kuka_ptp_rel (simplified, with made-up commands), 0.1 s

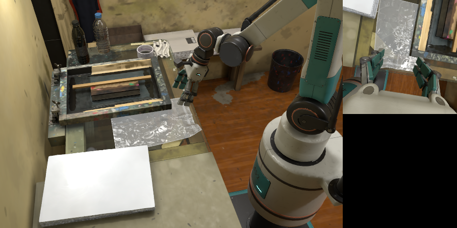R joints 50 8 144 17 75 130, 374 -298 132, 38 -1 -92, -4 -100 0, 90. Torso joints 16. Camera 616 610 960, -15 -69 -71, -98 22 0

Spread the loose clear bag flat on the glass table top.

PTP_REL {A1 0.27, A2 -0.26, A3 -0.18, A4 0.47, A5 -0.09, A6 -0.28}
